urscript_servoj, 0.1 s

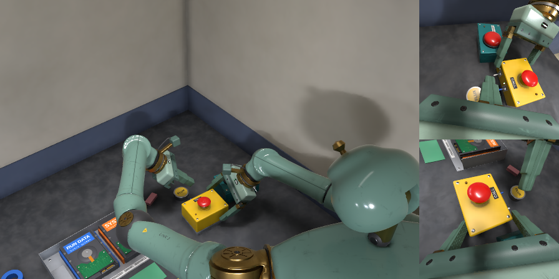R joints 72 -23 -58 33 90 -71 126, 532 242 49, 1 64 -77, 90 32 28, 96. L joints 68 46 -51 55 140 -102 129, 589 325 83, 9 -70 -71, -99 -13 1, 0. Torso joints 305. Camera -398 323 1080, 76 -5 -64, -5 -100 1
servoj([1.2559, -0.4069, -1.0207, 0.5699, 1.5722, -1.2360, 2.1936]) # right
rq_move(33) # right
servoj([1.1835, 0.8048, -0.8815, 0.9575, 2.4419, -1.7814, 2.2489]) # left
rq_move(255) # left
set_torso([0.305])

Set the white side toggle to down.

servoj([1.2531, -0.4069, -1.0229, 0.5728, 1.5674, -1.2280, 2.1911]) # right
rq_move(46) # right
servoj([1.1838, 0.8039, -0.8818, 0.9563, 2.4416, -1.7818, 2.2483]) # left
